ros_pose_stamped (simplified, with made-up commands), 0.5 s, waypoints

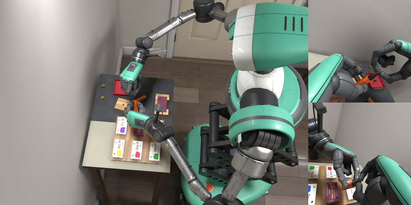R 504 -26 850, -11 47 -88, 49 79 37, 0, tips 18 36 106, 19 54 108, 7 44 72, -10 41 64, -21 39 57. L 497 0 822, 15 -87 -46, -98 -17 0, 10, tips 15 -31 126, 24 -57 126, 5 -56 126, -10 -43 57, -21 -39 54. Base. Camera 381 687 1988, 3 -52 -85, -99 -11 4
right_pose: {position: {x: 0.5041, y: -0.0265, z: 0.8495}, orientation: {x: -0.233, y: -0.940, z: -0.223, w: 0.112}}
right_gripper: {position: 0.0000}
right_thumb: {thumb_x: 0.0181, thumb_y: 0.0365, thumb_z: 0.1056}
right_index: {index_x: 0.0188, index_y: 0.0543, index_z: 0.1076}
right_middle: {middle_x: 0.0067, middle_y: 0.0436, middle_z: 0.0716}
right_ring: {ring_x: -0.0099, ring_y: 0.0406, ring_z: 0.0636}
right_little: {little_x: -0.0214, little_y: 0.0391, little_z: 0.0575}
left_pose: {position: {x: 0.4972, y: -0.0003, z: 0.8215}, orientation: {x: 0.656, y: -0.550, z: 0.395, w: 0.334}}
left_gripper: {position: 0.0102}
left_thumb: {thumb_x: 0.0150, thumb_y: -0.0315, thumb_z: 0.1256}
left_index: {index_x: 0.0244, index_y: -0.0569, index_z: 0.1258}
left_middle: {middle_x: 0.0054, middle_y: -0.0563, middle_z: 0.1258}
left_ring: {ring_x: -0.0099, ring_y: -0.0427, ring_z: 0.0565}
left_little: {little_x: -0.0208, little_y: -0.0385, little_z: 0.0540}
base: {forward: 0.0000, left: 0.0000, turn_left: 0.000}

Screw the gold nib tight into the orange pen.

right_pose: {position: {x: 0.5009, y: -0.0274, z: 0.8490}, orientation: {x: -0.527, y: -0.811, z: -0.176, w: 0.184}}
right_thumb: {thumb_x: 0.0180, thumb_y: 0.0423, thumb_z: 0.1028}
right_index: {index_x: 0.0199, index_y: 0.0479, index_z: 0.1039}
right_middle: {middle_x: 0.0068, middle_y: 0.0437, middle_z: 0.0659}
right_ring: {ring_x: -0.0099, ring_y: 0.0405, ring_z: 0.0587}
right_little: {little_x: -0.0208, little_y: 0.0395, little_z: 0.0534}
left_pose: {position: {x: 0.4974, y: 0.0005, z: 0.8209}, orientation: {x: 0.656, y: -0.549, z: 0.395, w: 0.334}}
left_gripper: {position: 0.0000}
left_thumb: {thumb_x: 0.0171, thumb_y: -0.0557, thumb_z: 0.1174}
left_index: {index_x: 0.0213, index_y: -0.0467, index_z: 0.1220}
left_middle: {middle_x: 0.0050, middle_y: -0.0443, middle_z: 0.1190}
left_ring: {ring_x: -0.0101, ring_y: -0.0421, ring_z: 0.0565}
left_little: {little_x: -0.0205, little_y: -0.0392, little_z: 0.0541}
base: {forward: 0.0001, left: 0.0000, turn_left: 0.000}
